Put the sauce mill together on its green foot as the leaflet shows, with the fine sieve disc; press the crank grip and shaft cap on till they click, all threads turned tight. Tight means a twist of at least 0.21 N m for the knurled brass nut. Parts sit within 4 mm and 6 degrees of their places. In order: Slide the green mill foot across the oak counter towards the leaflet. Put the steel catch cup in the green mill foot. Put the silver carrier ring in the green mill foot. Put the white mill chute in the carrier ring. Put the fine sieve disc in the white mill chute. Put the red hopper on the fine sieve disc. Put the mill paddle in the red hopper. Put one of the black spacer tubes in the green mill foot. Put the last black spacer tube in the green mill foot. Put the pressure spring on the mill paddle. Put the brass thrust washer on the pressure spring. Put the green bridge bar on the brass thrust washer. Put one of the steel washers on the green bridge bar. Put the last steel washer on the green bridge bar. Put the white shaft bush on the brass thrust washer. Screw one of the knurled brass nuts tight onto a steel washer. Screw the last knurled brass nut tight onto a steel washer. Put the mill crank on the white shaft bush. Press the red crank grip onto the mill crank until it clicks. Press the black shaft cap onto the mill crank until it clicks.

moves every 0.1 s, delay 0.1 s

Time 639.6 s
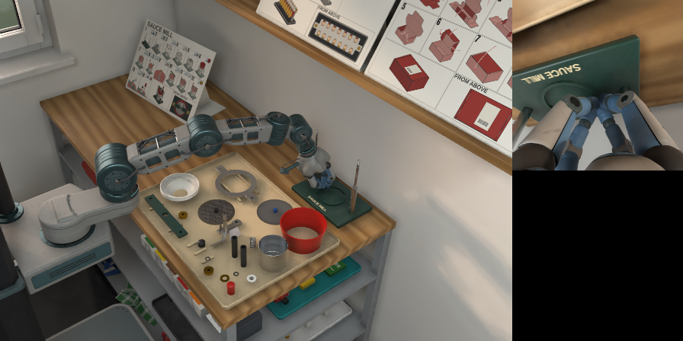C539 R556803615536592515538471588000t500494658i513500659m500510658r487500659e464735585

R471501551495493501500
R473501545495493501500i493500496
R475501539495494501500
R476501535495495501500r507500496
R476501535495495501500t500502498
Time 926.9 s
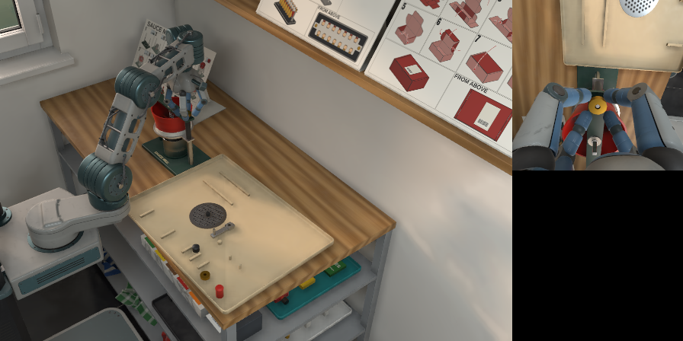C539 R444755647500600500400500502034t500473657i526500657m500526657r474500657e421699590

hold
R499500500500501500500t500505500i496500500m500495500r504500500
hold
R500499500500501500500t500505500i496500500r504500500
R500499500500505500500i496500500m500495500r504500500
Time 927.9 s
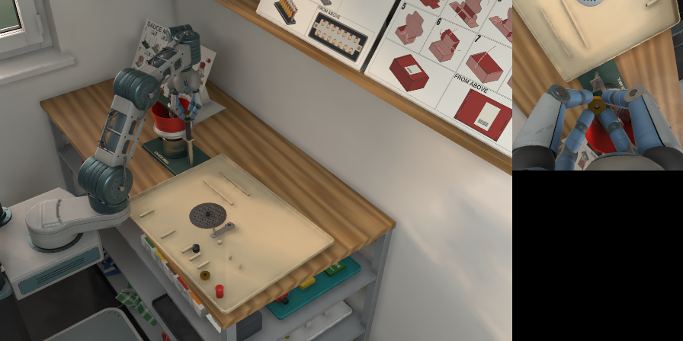C539 R444755647500600500422500562024t500477658i522500657m500520658r479500658e421699587

R500500499500556500500t500517492i477500487m500477487r523500487
R500499499500556500500t500516492
R500499499500556500500i478500488
R499499499500556500500
R499499499500556500500
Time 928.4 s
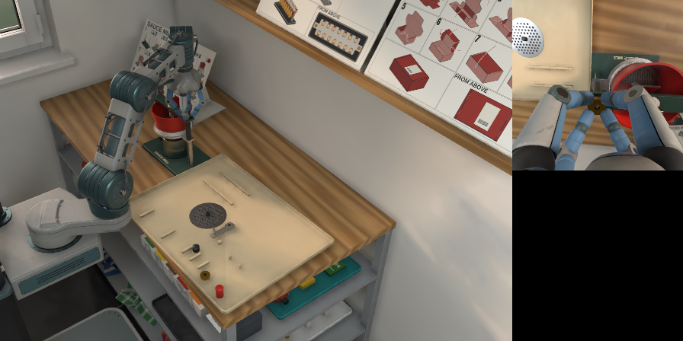C539 R445756647499600500514501599021t500479657i520500656m500519657r480500657e419699584

R499499499500556500500
R499499499500556499500
R499499499500556499500
R499499499500556500500e490493501
R499499500500556500500
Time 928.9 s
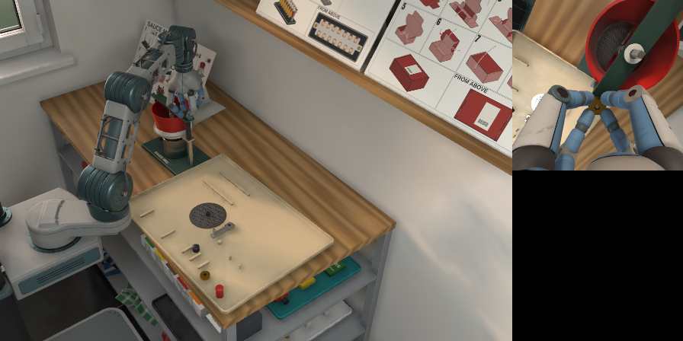C539 R445756647500600500592500539021t500479657i520500657m500519657r480500657e416698582

R498499500500556500500e494492502
R498499500500556500500
R498499500500556500500e493493502
R499499500500555500500
R499499500500555500500
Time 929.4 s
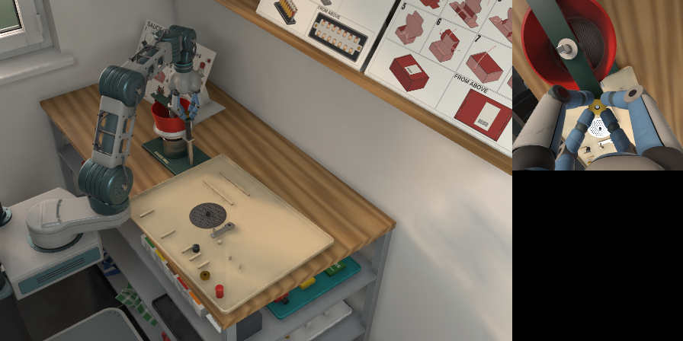C539 R445756647500600500580500440021t500479657i520500657m500519657r480500657e412694582

R499499500500556500500
R499499501500556500500
R499499501500556500500
R499499501500553499500
R499499501500539499500
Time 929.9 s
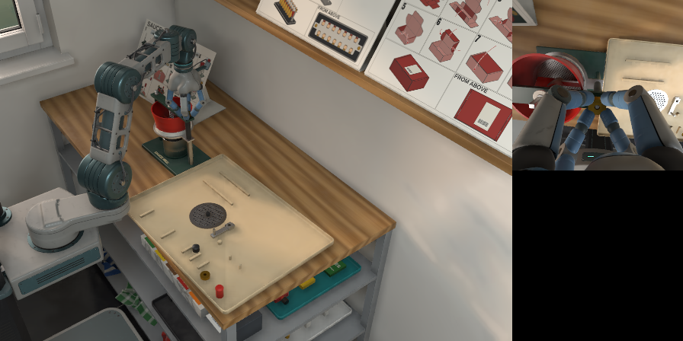C539 R445756647500600500491500400021t500479657i520500656m500519657r480500657e410692584

R500499501500524500500e492497505
R500499501500517500500e483495512
R500499502500515500500t500513494i482501491m500481490r519501490e474495518
R500499502500515499500t500515493i480501489m500479488r521501488e470497523
R500499502500515499500t500515492i478501488m500478487r523501487e469499525
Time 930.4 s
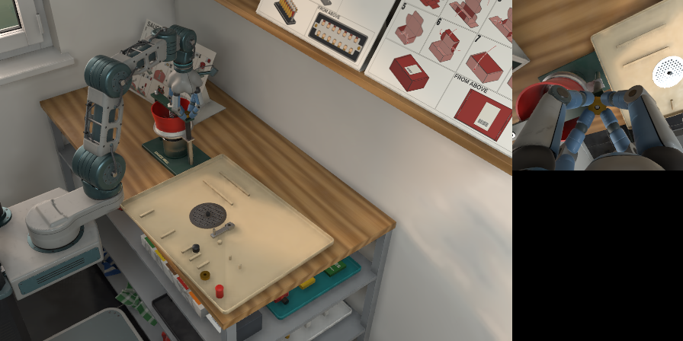C539 R445756647499600500450500413021t500479657i520500657m500519657r480500657e403690588

R500499502500514499500i478501488r523501487e470502527
R500499502500513499500i478501488r523501487e473506528
R500499502500513499500i478501488m500477487r523501487e477510527
R500499502500512499500i478501488r523501487e480516526
R500499501499512499500i478501488r522501487e484518521
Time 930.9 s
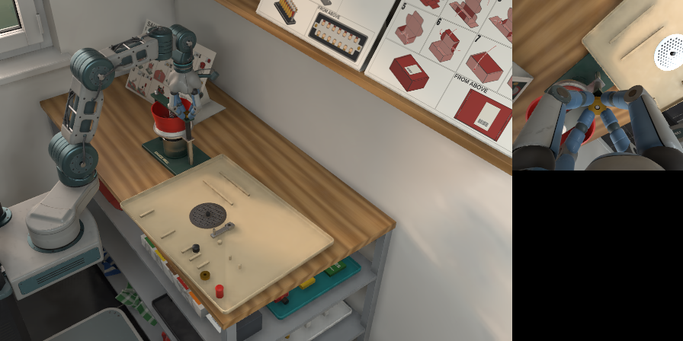C539 R444756647500600500430500429021t500480657i520500657m500519657r480500657e389692601

R499499501500513499500i478502488r523502487e490517515
R500500501500512500500i478502488r523502487
R500499500500511500500i478502488r522502487
R500500500500511500500i478502488r522502487
R499499500500512499500i478502488r522502487
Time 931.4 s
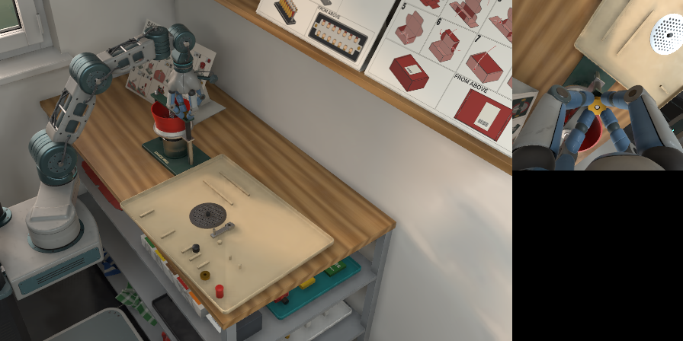C539 R444756647499600500416499446021t500479657i520500657m500519657r480500657e385699608

R500499500500519499500i478502488r522502487
R500500501500535500500i478502488r522502487
R500499501500540500500i479502489r523502487
R500500500500525500500i478502488r522502487
Ri478502488r522502487
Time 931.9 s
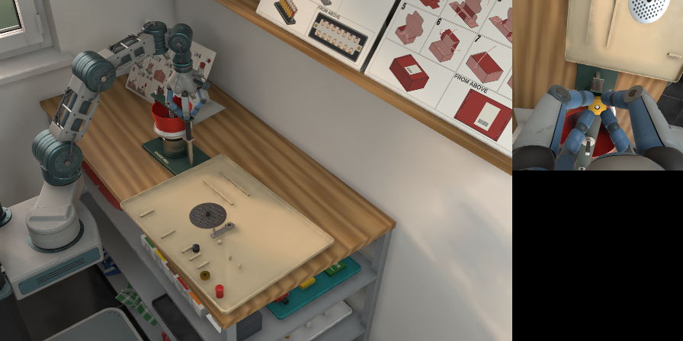C539 R444756647500600500400500493021t500479657i520500657m500519657r480500657e386700612

Ri478502488r522502487
R500499500t500512495i483502492m500483491r517502491
R500499500500500500500t500511495i485502493m500485492r516502492
Ri485502493r516502492
Rt500507498i491501496m500491496r510501496
Rt500501499i498500499m500498499r502500499
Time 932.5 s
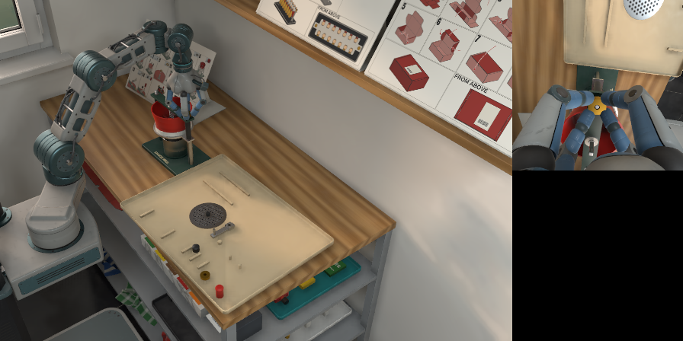C539 R444756647500600500400500496022t500479657i521500657m500520657r480500657e387700613

R500500500500499500500t500498500i502500500m500502500r498500500
R500500500500498500500t500496500i504500500m500504500r496500500
R500500500500490500500t500497500e503499503
R500500500500470500500
R500500500500453500500i502500500m500503500r498500500e500500500
R499500499500446500500t500499500
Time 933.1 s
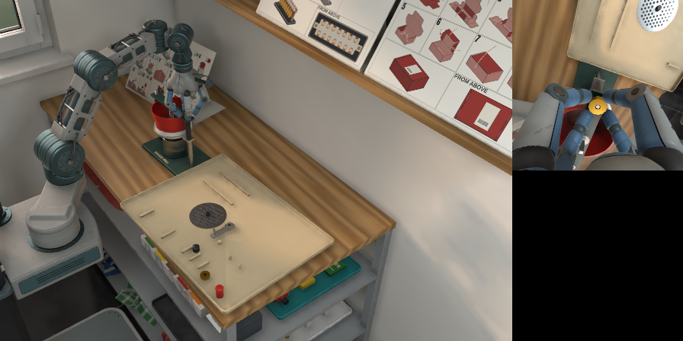C539 R444756647500600500406500467030t500475657i525500657m500524657r476500657e387699613

R500500500500444500500r498500500
R500500500500444500500i501500500
R500499500500445499500m500501500
R501499500501445500500
R501499499501445500500
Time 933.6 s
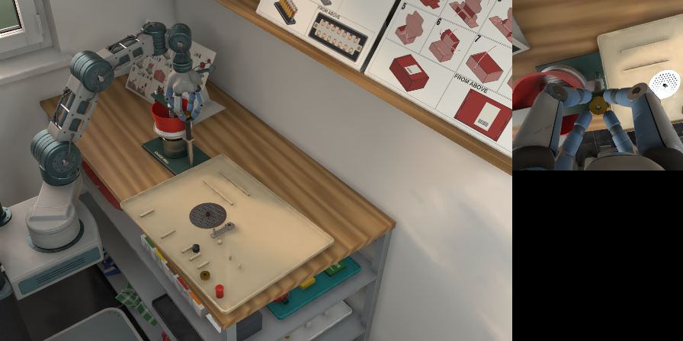C539 R444756647500600500479500402033t500474657i526500657m500526657r474500657e385699611

R500500499500445500500
R500499500500445500500
R501499500500445500500e501508495
R501499500500445500500e501513498
R500498499500445500500e502511501
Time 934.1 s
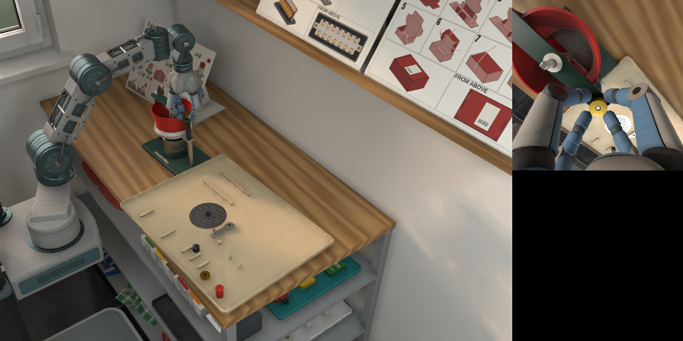C539 R444756647500600500573500431034t500474657i526500657m500526657r474500657e384700608

R500499500500445500500e500507502
R500501501500445500500e500503501
R500501500500444501500e500502501
R500500500500444501500e501502502
R500500500500444500500
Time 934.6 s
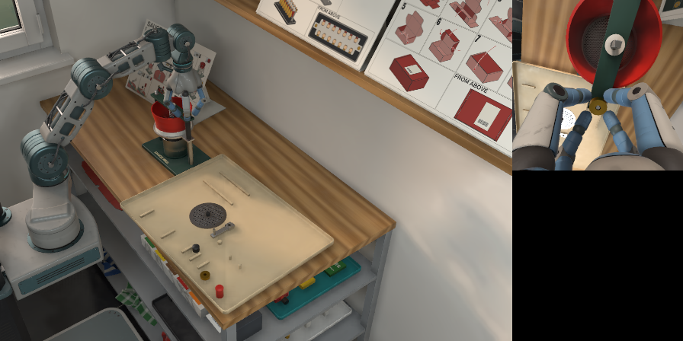C539 R444756647500600500597500526034t500474657i526500657m500526657r474500657e385704609

R500500500500444500500e500500499
R500500499500445500500
R500500500500445500500e500499499
R500499500500444500500
R500499500500444500500e501496498
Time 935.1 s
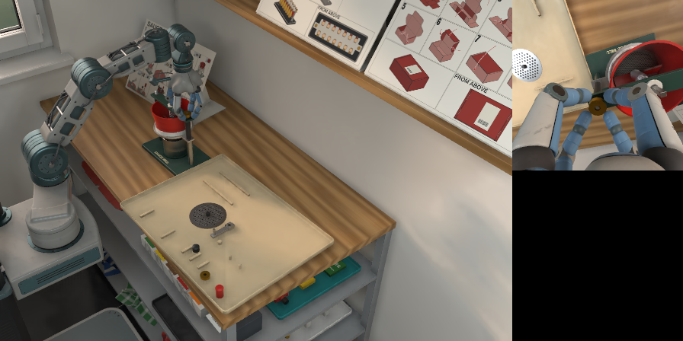C539 R444756647500600500528500596034t500474657i526500657m500526657r474500657e385703608

R501500500500445500500
R500500500500445500500
R500500500500445500500
R500501500500445500500
R500501500500445500500
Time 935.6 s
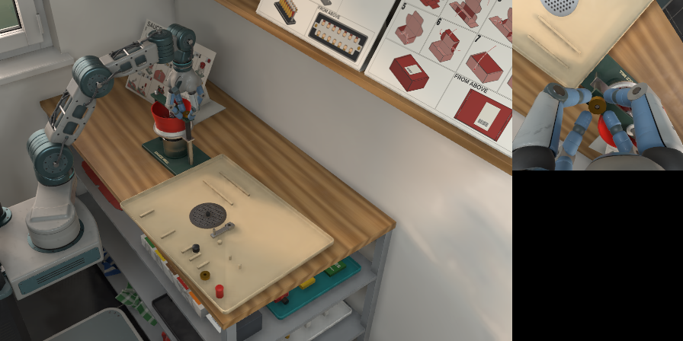C539 R444755647500600499432501574034t500474657i526500657m500526657r474500657e386701606

R500500499500445501500
R500500499500454501500
R500501499501474501500
R499501500
hold
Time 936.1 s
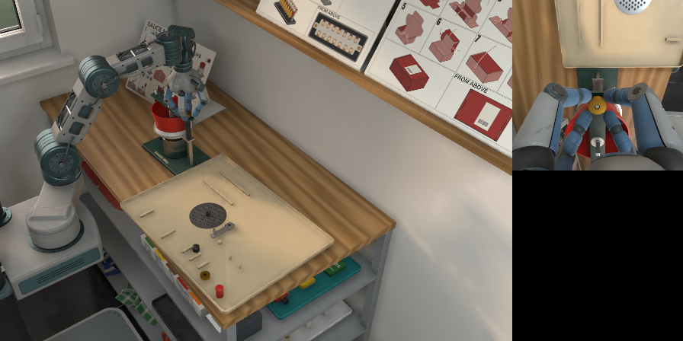C539 R444756647500600500400500508034t500474657i526500657m500526657r474500657e391700605

R501500500500501500500
hold
hold
R500500499500501500500t500504500i496500500m500495500r505500500
hold
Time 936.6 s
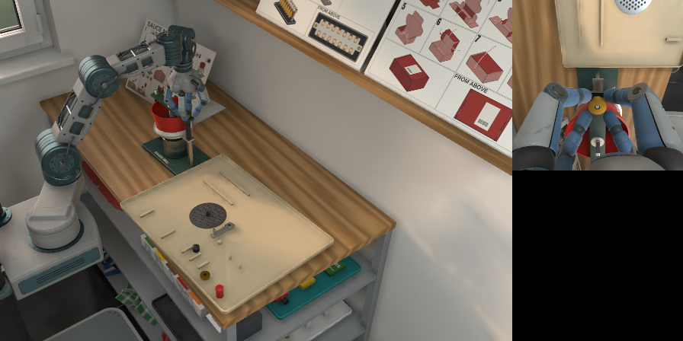C539 R444756647500600500400500509034t500474657i526500657m500526657r474500657e391699605

R499500500500501500500t500504500i496500500
R499500500500505500500t500505500i496500500m500495500r505500500
R500500500500524500500t500499500i496500500m500495500r499500500
R500500500500544500500t500501500i499500500m500499500r501500500
R500500500500555500500t500507497i491500496m500491495r510500495
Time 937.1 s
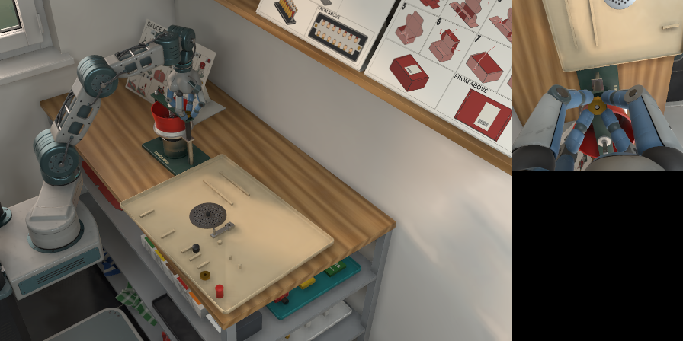C539 R444756647500600500405500532025t500477658i522500658m500521658r477500658e390699605

R500500500500556500500t500514494i483500491m500482490r520500490
R500500500499556500500t500517491i477500487m500477486r525500486
R500499500499556500500m500477487
R500499500500556500500i479500488e493507508
R500499500500556500500t500514493
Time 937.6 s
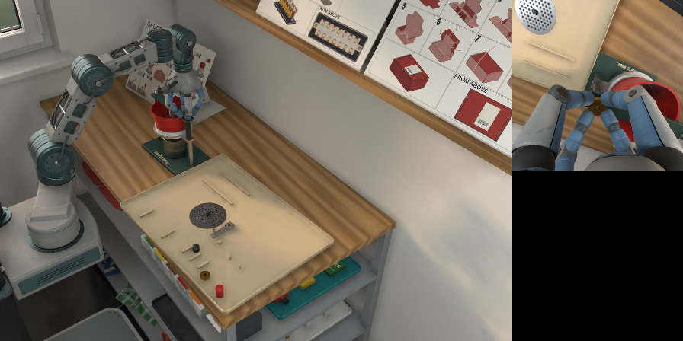C539 R444756647500600500480500598021t500479657i520500656m500520657r479500657e386700607

R500499500500556500500e499506505
R500499499500556500500
R499499499500556500500
R499499499500556500500
R499499499500556500500
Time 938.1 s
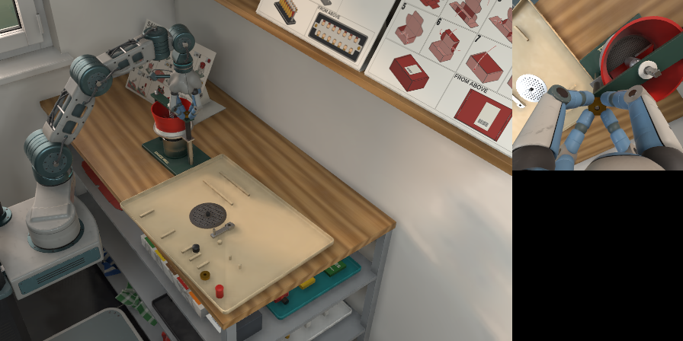C539 R444756647500600500574500567022t500479657i520500656m500520657r479500657e384701609

R499499499500556501500
R499499499500556501500
R499499499499556500500
R499499499499556500500
R499499499500556500500
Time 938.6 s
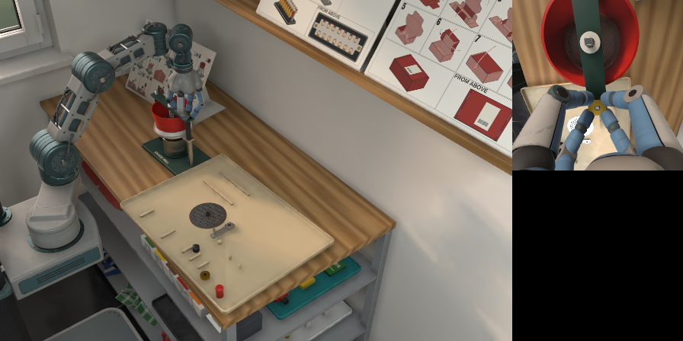C539 R445756647500600500596500471022t500479657i520500656m500520657r479500657e385700612

R499499499500556500500
R498499499500556500500e503500502
R498499500500556501500
R498499500500556500500
R499499500500556500500
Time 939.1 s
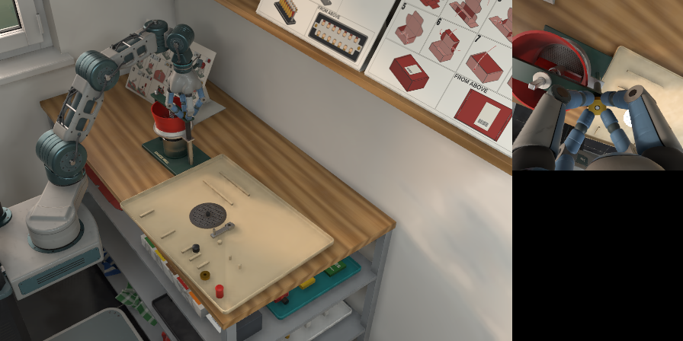C539 R445756647500600500524500403022t500479657i520500656m500520657r480500657e388700614

R499499500500556500500
R499499500500556501500e505500501
R499499500500556500500
R499499500500556500500e499500500
R499499500500556500500
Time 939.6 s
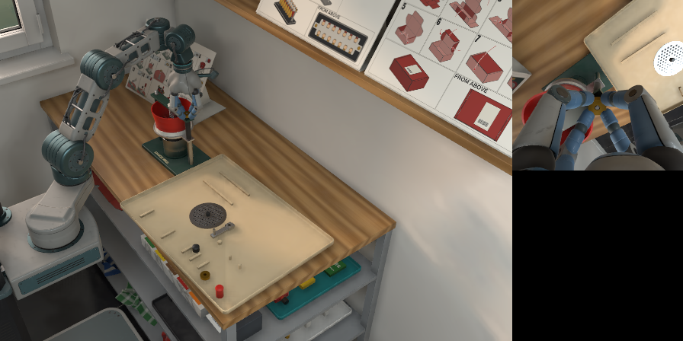C539 R445756647500600500429500429022t500479657i520500656m500520657r480500657e391700615

R499499500500556500500e502499500
R499499500500552500500
R499499500500533500500e500500499
R500499500500513500500
hold
